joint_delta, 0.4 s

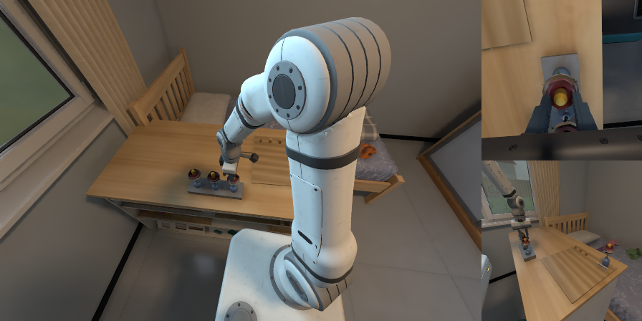R joints -41 20 127 0 34 130, 370 264 157, 0 0 -100, -100 -2 0, 28. Torso joints 533. Base. Camera -3 163 757, 60 11 -79, 17 -98 0

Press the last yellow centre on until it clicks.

R500479497500523500540 B500500500
